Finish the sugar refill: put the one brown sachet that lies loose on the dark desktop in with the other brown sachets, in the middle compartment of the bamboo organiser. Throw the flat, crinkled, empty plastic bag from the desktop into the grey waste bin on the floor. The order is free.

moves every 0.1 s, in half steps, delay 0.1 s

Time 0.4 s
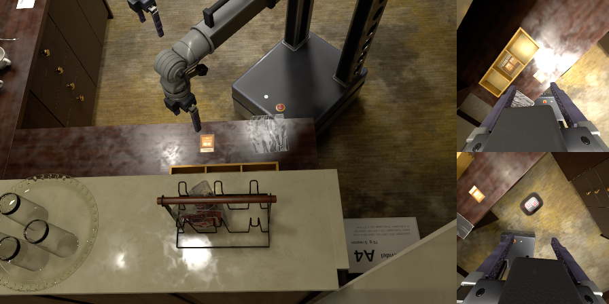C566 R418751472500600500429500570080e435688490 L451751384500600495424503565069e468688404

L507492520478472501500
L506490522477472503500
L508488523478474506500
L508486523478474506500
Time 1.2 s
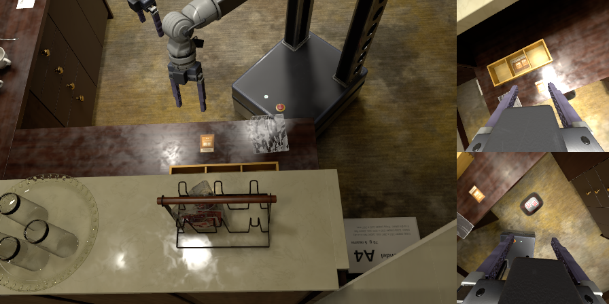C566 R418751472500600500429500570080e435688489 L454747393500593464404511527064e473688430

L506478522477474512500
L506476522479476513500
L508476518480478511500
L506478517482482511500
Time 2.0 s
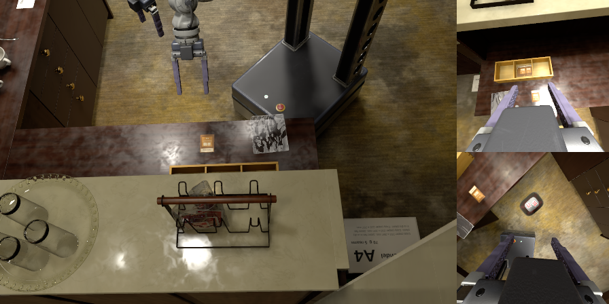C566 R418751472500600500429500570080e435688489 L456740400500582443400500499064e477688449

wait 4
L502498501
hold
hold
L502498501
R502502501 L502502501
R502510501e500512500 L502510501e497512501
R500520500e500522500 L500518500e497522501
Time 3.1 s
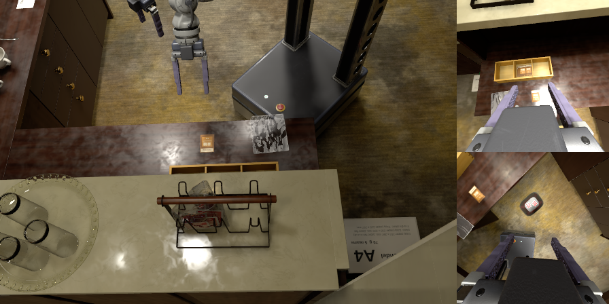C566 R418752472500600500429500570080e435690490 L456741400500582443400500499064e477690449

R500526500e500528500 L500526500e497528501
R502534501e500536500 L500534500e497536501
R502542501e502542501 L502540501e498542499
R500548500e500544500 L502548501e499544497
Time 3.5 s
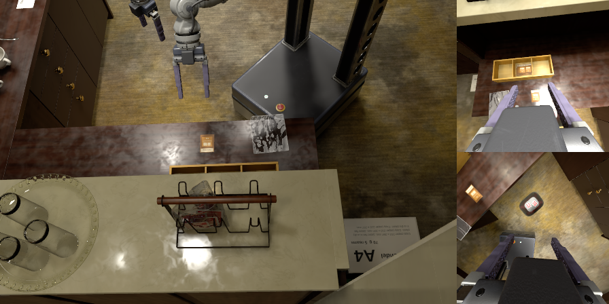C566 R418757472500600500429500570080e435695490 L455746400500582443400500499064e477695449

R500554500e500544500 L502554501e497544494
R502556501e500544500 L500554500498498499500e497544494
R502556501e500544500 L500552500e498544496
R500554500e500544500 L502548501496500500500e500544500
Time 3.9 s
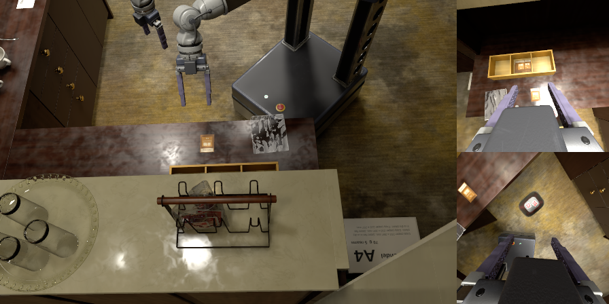C566 R418769472500600500429500570080e435707490 L455758400501583444400500499064e476707449

R500556500e500544500 L502550501e503544499
R502556501e500544500 L502550501e501544498
R502554501e502544501 L502550501e501544498
R500556500e500544500 L502550501e501544498
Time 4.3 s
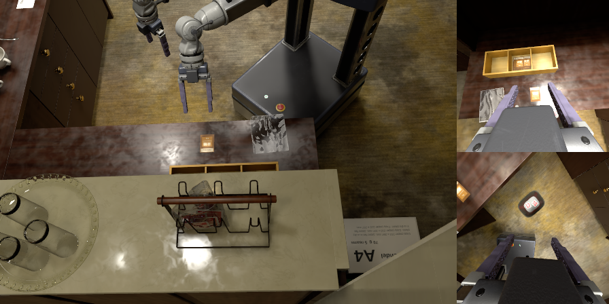C566 R418777472500600500429500570080e435715490 L456767400501583444400500499064e476715449

R500556500e500544500 L500550500e499544497
R502556501e500544500 L500550500e499544497
R502556501e502544501 L500550500e499544497
R500556500e500544500 L502550501e501544498
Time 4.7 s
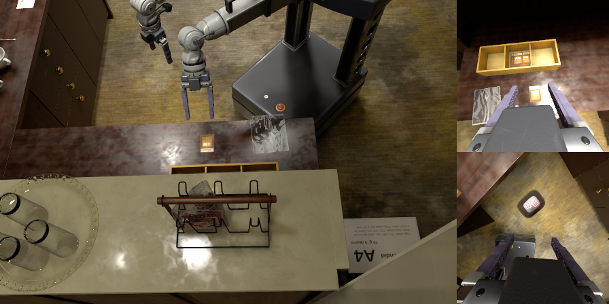C566 R418788472500600500429500570080e435725490 L456777400501583444400500499064e476725449

R500556500e500544500 L502550501e501544498
R502556501e500544500 L502550501e501544498
R502556501e500544500 L500550500e499544497
R500556500e500544500 L500550500e498544499
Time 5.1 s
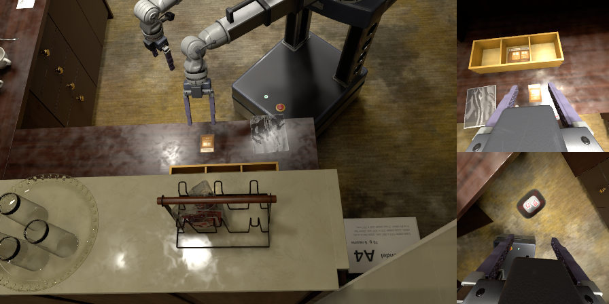C566 R418799472500600500429500570080e435737490 L456788400501583444400500499064e476737449

R500554500e500544500 L500548500e500544500
R502556501e500544500 L502550501e500544500
R502556501e500544500 L502550501e501544498
R500554500e500544500 L502550501e501544498
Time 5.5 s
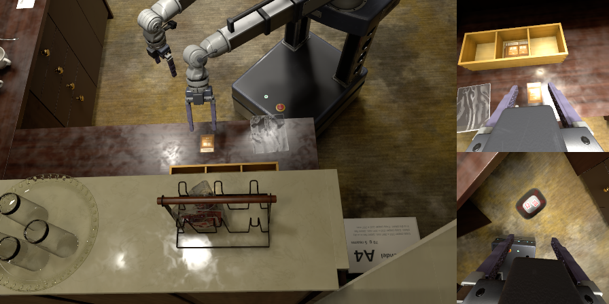C566 R418809472500600500429500570080e435747490 L456798400501583444400500499064e476747449

R500554500e500544500 L500548500e500544500
R500556500e500544500 L500550500e499544497
R502554501e500544500 L500550500e499544497
R502554501e500544500 L502550501e500544500
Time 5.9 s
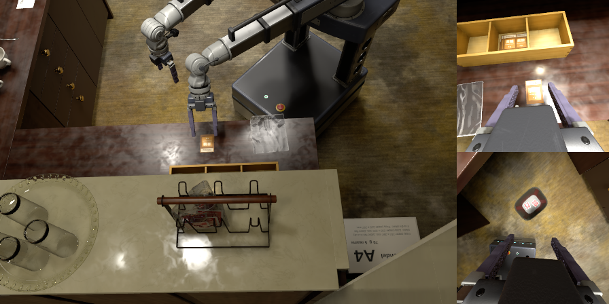C566 R418817472500600500429500570080e435755490 L456807400501583444400500499064e476755449

R500550500e500544500 L502544501e501544503
R500542500e500544500 L500538500e500544507
R500532500e500534500 L500528500e500534504
R502518501e500520500 L500518500e501520503
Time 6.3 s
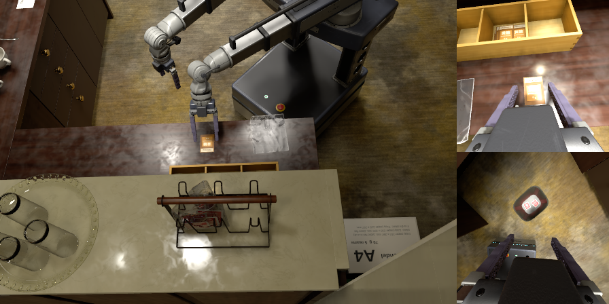C566 R418827472500600500429500570080e435765490 L456816400501582443400500499064e476765449

R502506501e500508500 L502506501e500508500
hold
hold
L500498500
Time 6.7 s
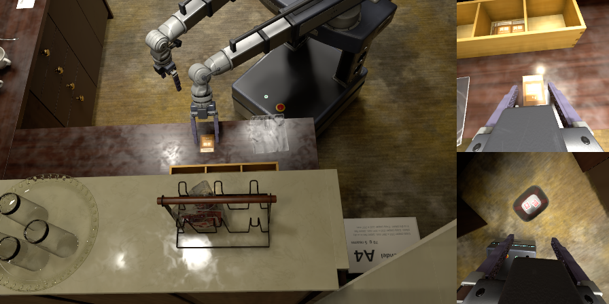C566 R418830472500600500429500570080e435768490 L456819400501582443400500499064e476768450

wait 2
L500500500502500501500
L501506498504500500500
L500508496507500500500
L500510496509500501500
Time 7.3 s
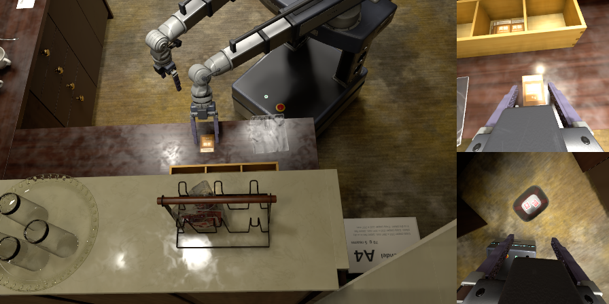C566 R418830472500600500429500570080e435767490 L456820400501583445400500499064e476767447

L501508498509500501500
L500506500507500500500
hold
L500500500
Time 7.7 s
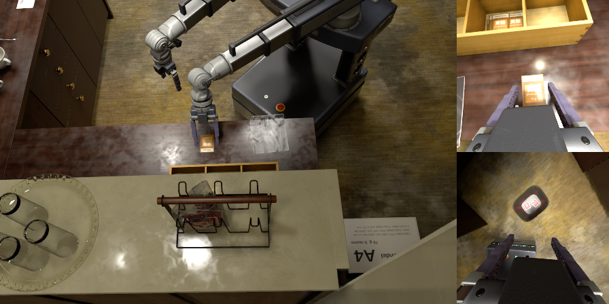C566 R418830472500600500429500570080e435767490 L455822399501586450400500499064e476767445

L502500501502500501500
L502502501
L500498500500500500500
L502500501
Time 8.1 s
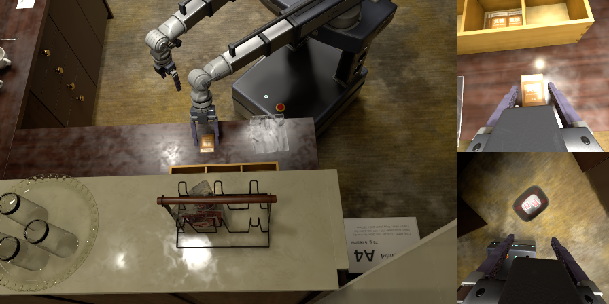C566 R418830472500600500429500570080e435767490 L455822399500587450400500499064e476767445

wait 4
L500500500502500501484
L502500501503500499500
hold
hold
hold
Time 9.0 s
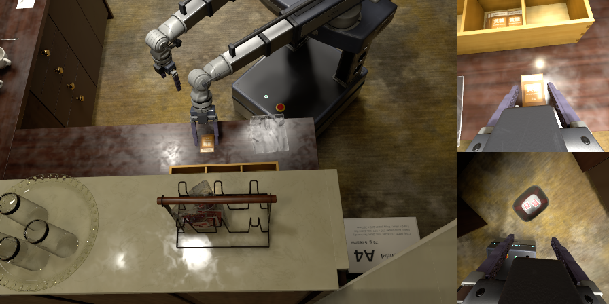C566 R418830472500600500429500570080e435767490 L455822400500587450400500499057e476767445

hold
hold
L503500499
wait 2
R500496500 L503498499
R500486500e500486500 L503488499e502486497
R500468500e500470500 L503470499e501470498
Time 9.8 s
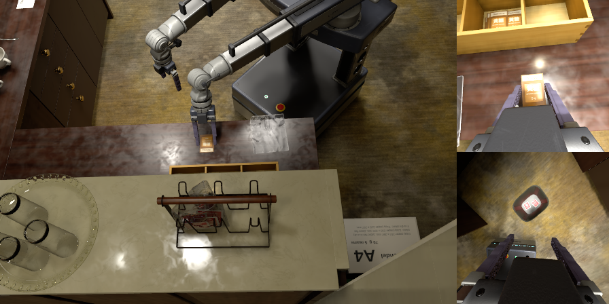C566 R418830472500600500429500570080e435767490 L455822400500587451400500499050e476767444

R500452500e500458500 L502452501e501458503
R502442501e500454500 L502440501e500454507
R502440501e500456500 L500440500e502456508
R500440500e500456500 L500442500e501456505
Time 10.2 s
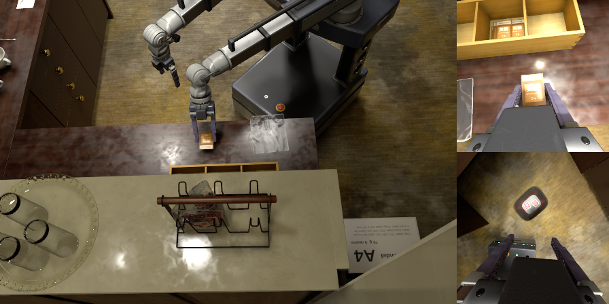C566 R418822472500600500429500570080e435759490 L456814400501587450400500499050e476759445

R500442500e500456500 L500446500e502456501
R500450500e500456500 L502454501e500456496
R502468501e500470500 L502472501e501470494
hold
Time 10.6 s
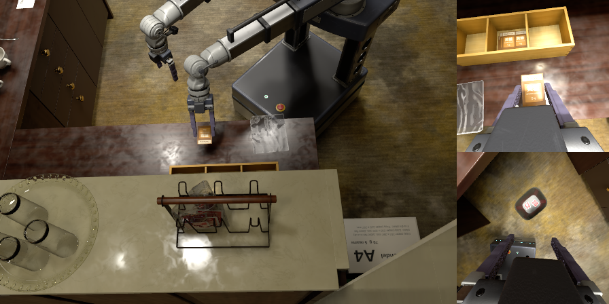C566 R418812472500600500429500570080e435749490 L456804400501587450400500499050e476749445

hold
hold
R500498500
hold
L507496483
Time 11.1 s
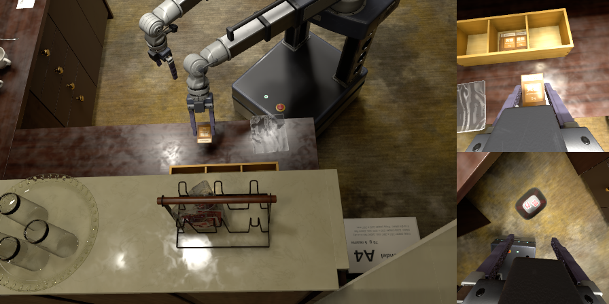C566 R418811472500600500429500570080e435748490 L456803400501587451400500499050e476748444

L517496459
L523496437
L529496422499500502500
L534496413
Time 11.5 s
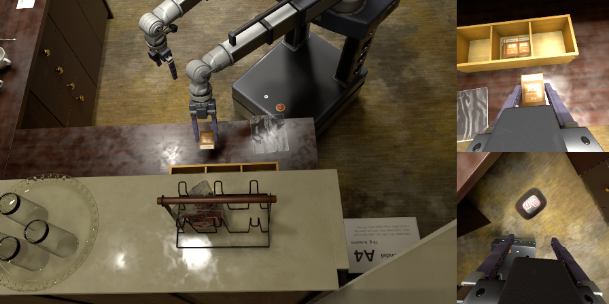C566 R418811472500600500429500570080e435748490 L458803392501587451400500499050e478748437

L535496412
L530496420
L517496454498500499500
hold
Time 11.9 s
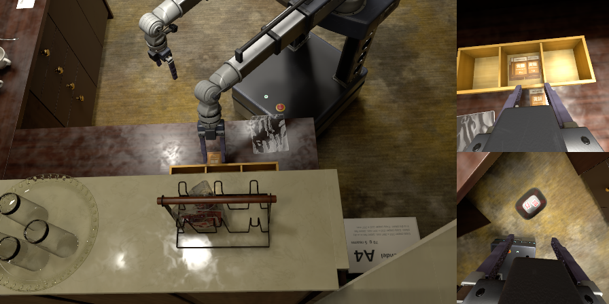C566 R418811472500600500429500570080e435748490 L466803371500587451400500499048e484748420

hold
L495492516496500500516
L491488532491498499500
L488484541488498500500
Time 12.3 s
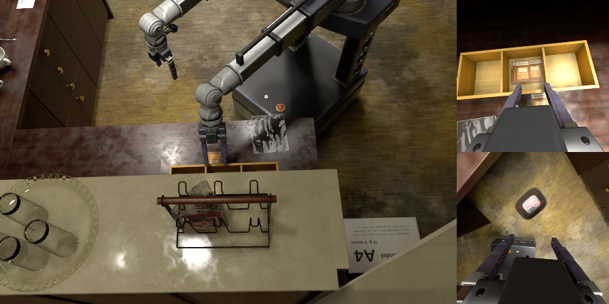C566 R418811472500600500429500570080e435748490 L466802372501586449400500499048e483748421

L490484538488498500500
L492490526
L497494512
hold
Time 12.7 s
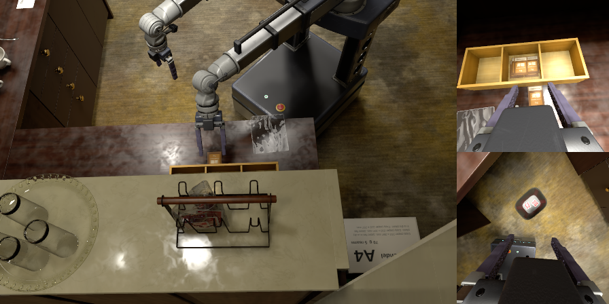C566 R418811472500600500429500570080e435748490 L463800380501582443400500498064e482748431

L500498500500500500500
L500498500
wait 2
R500508500e500510500 L500506500e499510502
R500524500e500526500 L500522500e499526502
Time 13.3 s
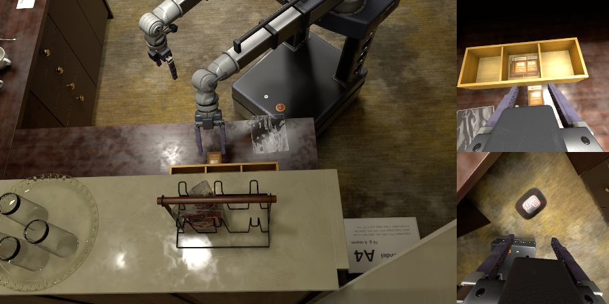C566 R418811472500600500429500570080e435748490 L463799380501582443400500498064e481748432

R502540501e500538500 L500540500e500538500
R502550501e500544500 L502550501e500544496
R500556500e500546500 L502554501e500546493
R500556500e500544500 L502552501e500544496
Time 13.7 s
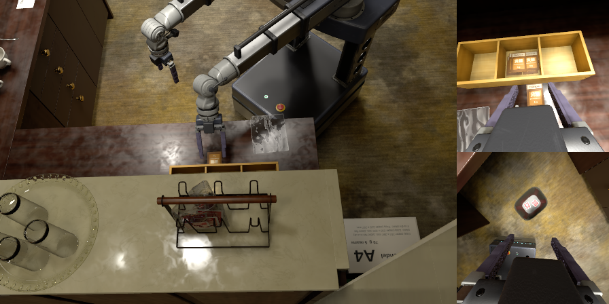C566 R418818472500600500429500570080e435755490 L463807380501582443400500498064e481755432

R502552501e500544500 L500548500e498544499
R502542501e500544500 L500538500e499544506
R500526500e500528500 L500520500e499528506
R500506500
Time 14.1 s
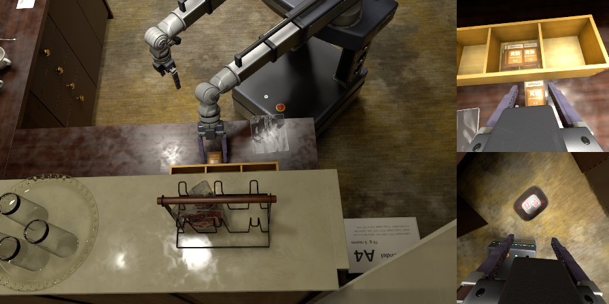C566 R418829472500600500429500570080e435767490 L463818380501582443400500498064e481767432

hold
L501496503
hold
hold
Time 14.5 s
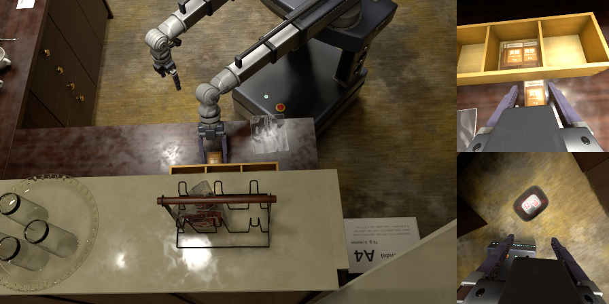C566 R418829472500600500429500570080e435766490 L463818380501582443400500498064e481766432

L501504503504500500500
L498512508512500500500
L497516510516500500500
L495516509515498502500
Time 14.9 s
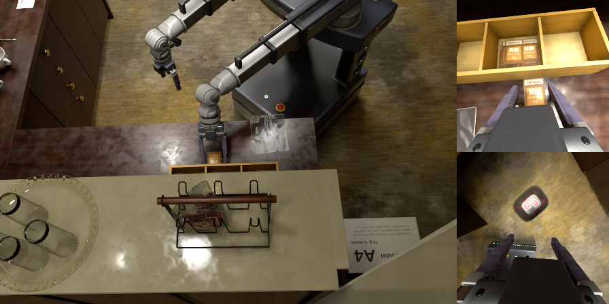C566 R418829472500600500429500570080e435766490 L463819381501584446400500498064e481766431

L499510506511498502500
L501504503507500500500
L502502501
hold
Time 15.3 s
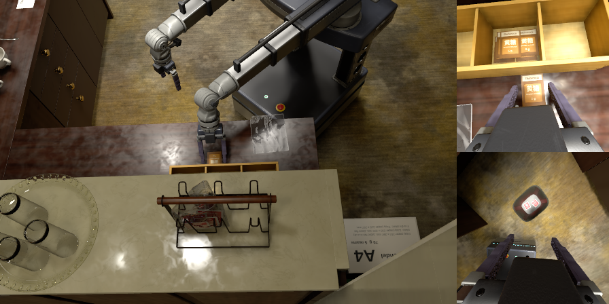C566 R418829472500600500429500570080e435766490 L462822382501589454400500497064e480766428

hold
L501500498502500501483
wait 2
L501500498500500500500
L498500499
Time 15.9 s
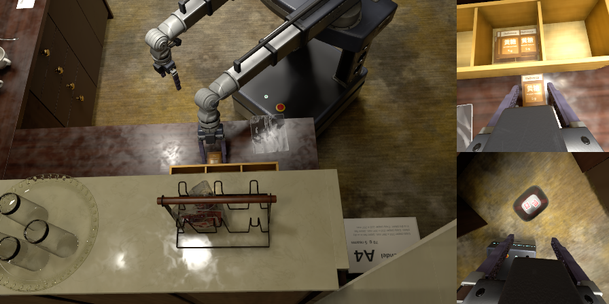C566 R418829472500600500429500570080e435766490 L463822382501589454400500497056e481766427

hold
hold
L498500499500500500497
L498500499500500500497
L498500499500500500497
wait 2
L499498502
L497496505496500500500
L498492508494500499500
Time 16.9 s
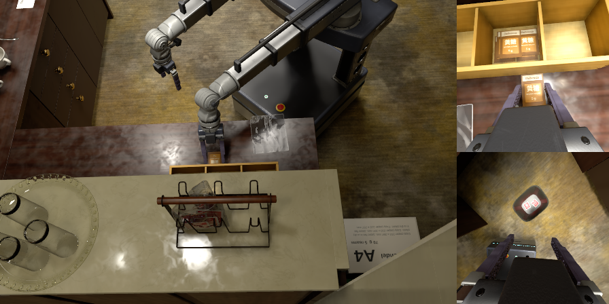C566 R418829472500600500429500570080e435766490 L463822382501589454400500497049e481766428

L499492509494500499500
L500494507497500501500
hold
hold
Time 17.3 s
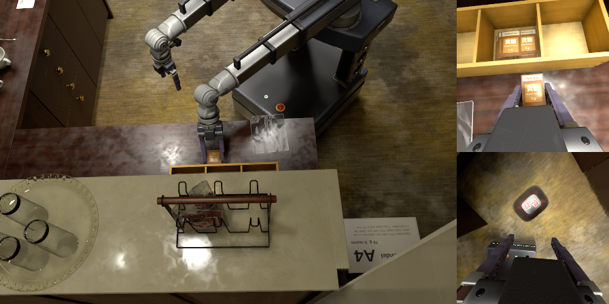C566 R418829472500600500429500570080e435766490 L462821384501587451400500497049e481766431

hold
R500492500 L500492500
R500478500e500480500 L500478500e500480500
R502462501e500466500 L502460501e500466500
R502448501e500456500 L502448501e500456504
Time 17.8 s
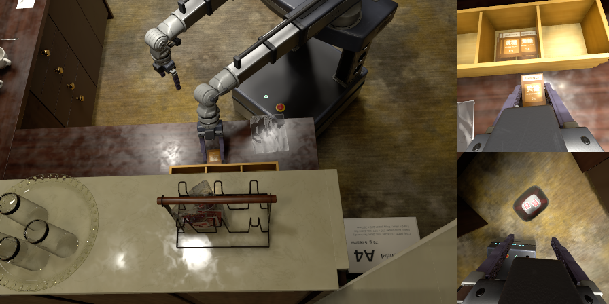C566 R418827472500600500429500570080e435765490 L462819384501587451400500497049e480765431

R502442501e500456500 L500440500e500456507
R500442500e500456500 L500442500e499456506
R500442500e500456500 L502446501e501456503
R500448500e500456500 L502454501e500456496
